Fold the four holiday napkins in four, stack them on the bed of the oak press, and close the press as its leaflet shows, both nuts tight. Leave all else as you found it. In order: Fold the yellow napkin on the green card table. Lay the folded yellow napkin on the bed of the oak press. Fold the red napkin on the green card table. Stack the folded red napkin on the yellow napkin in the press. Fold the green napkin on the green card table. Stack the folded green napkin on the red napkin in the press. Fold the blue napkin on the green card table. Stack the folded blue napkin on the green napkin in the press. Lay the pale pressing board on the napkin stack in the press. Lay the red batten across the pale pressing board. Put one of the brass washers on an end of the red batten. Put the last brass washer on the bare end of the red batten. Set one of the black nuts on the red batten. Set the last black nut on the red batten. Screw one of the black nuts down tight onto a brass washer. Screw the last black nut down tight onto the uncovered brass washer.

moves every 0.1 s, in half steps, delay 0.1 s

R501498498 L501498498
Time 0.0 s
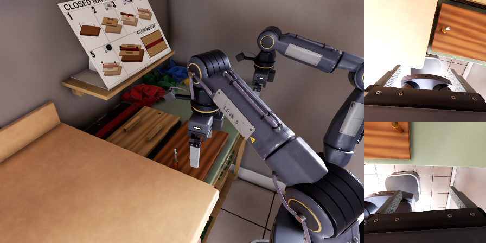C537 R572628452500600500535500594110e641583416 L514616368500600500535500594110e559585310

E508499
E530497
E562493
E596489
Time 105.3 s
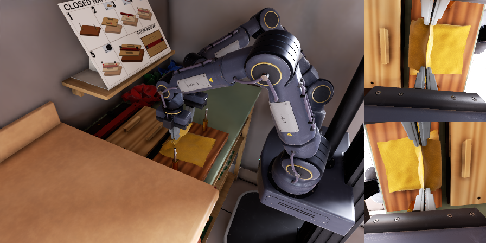C537 R509649441493599490411498546002e577566485 L496649417505599512589501454003e548551369

R541526484 L541524481
R533522487 L533520484499500498500
R527518489 L527520489
R524518492 L524518492
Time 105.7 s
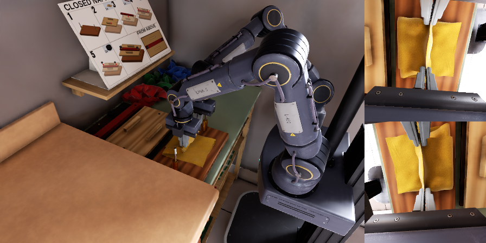C537 R516655437494599489411500546002e578565485 L504655413505599511589500454003e550550366

R524518492 L524516492
R524518489 L523516490
R523516490 L523516490
L515510493
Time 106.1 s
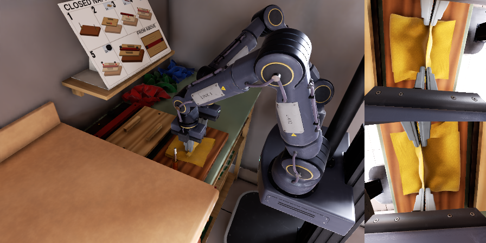C537 R521659435494599489411500546002e579564485 L509659411506599511589500454003e551550366

R506502498
hold
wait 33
L503500500
R507504499500498500500 L508504497500496500500
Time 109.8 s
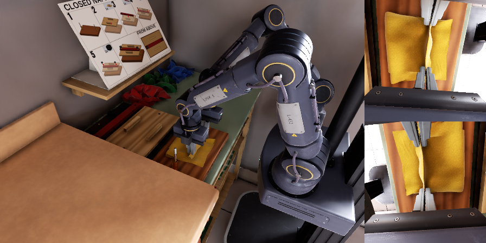C537 R523660434494599489411500546002e579564484 L510660411506599511589500454003e551550365

R510508497500494500500 L515508493500492500500
R512510496500492500500 L518510491500490500500
R509510495499492498500 L517512492498492501500
R508512497499494498500 L511510494
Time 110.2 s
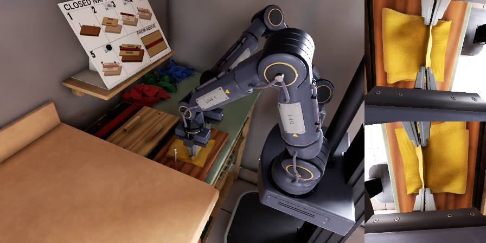C537 R524662434494599489410500543002e579564484 L512662409505599511591500458003e552550365

R504514499 L506510498
R504516502 L503510500
R501516502 L502510499
L502504499
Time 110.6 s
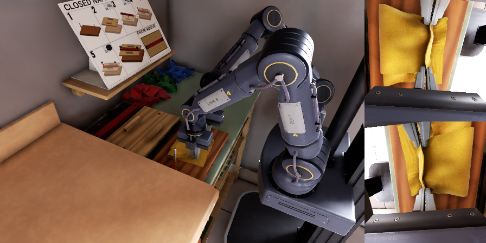C537 R525664433495599488409501540002e578565485 L514664409505599511591500459003e551550365

hold
hold
R501502502502500499511 L502504499500500500510
hold
hold
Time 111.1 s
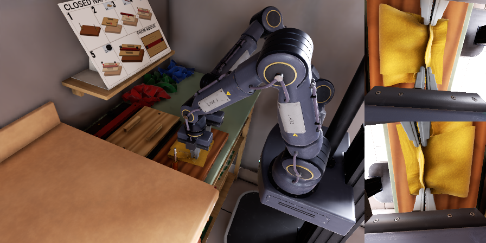C537 R524664433495599488409501541002e577565484 L514664409505599511591500459003e551550365

R503502500
hold
hold
R504502499500500500506 L504504499500500500507
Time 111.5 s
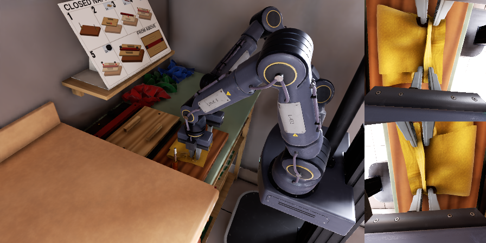C537 R525664433496599489409501541013e577565484 L514664409505599511591500459013e551550365

R509502498 L508504497
R510502497500500500506 L510504497500500500506
R510502497 L512504496
R509502498 L510504497
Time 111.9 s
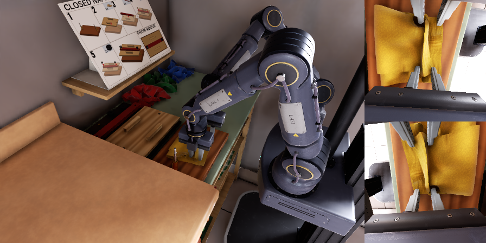C537 R526664433495599489409500540025e578565484 L514664408504599511591501459025e552550365

R510502497 L512504496
R510502497
L508504497
hold
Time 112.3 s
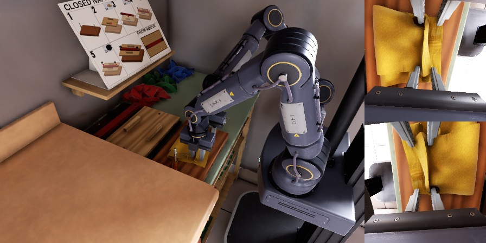C537 R527664432495599489409500541025e578564484 L516664408504599511591501459025e553549364

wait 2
R504494499 L504496499
R504488499 L504490499
R502482499 L503484500
R500476500 L503476500
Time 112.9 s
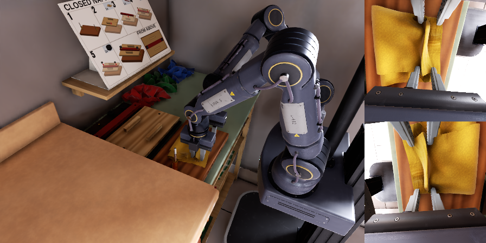C537 R527663432496599489409500540025e579564484 L516663407505599511591500459025e554549364

R503458500 L503458500
R503438500 L501438502
R502430499 L503430500
R500432500 L503434500
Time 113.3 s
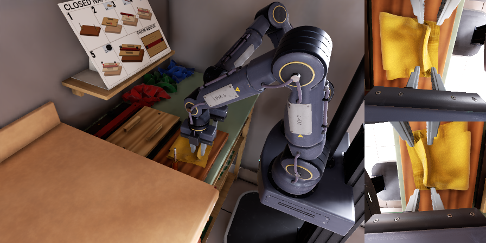C537 R527655432496599489409501541025e582561485 L516655408505599511591500459025e559547361

R501458502 L501458502
hold
L502498499
hold
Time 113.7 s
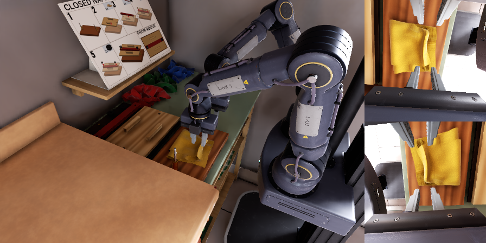C537 R527646432496599489409501541025e586558485 L516646408505599511591500459025e563546358

R502502499501500502503 L503502500500500500503
R500520497500500503500 L503522500502498499500
R498542497497498502505 L501542502503496498505
R495554496 L501552502
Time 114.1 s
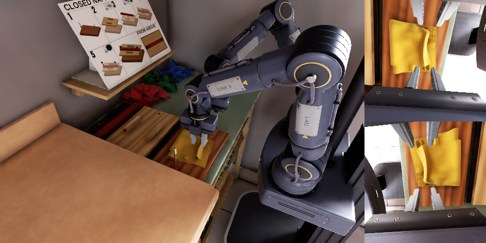C537 R527647432495599489409500540028e585559485 L516648407505599511592500460025e563546358

R495550496497498502500 L501548502503498500500
R500538497 L503538500503498500500
R503524500 L503524500
R503518500 L503520500
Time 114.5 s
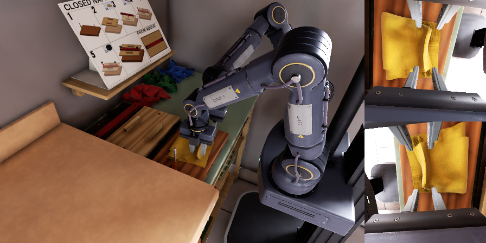C537 R526658431494599487408500539030e581562485 L516658408506599514592500462030e557548361

R500518500 L503518500
R500518500 L503518500
R503518500 L501516502
L501510502
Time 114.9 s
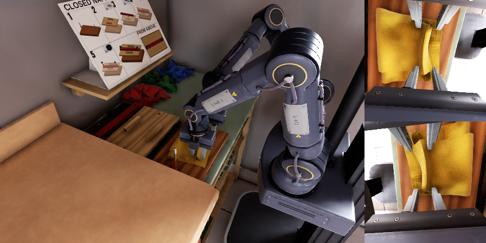C537 R525662431494599487408500539030e579564484 L516662408506599514592500462030e554549363

R503504500
hold
R503498500500500500492 L503498500500500500490
L503498500500500500490
R503498500500500500492 L503498500500500500490
